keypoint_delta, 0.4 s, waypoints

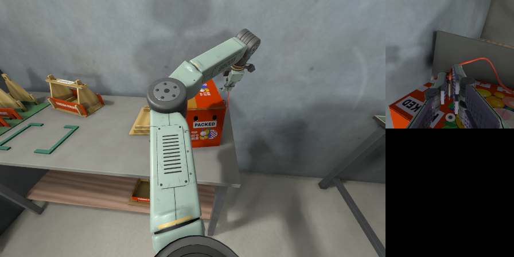R 171 319 693, -5 87 50, 9 50 -86, 8. Camera 497, 0 65 76, 100 0 0

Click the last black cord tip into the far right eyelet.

R480500496500503493499495506
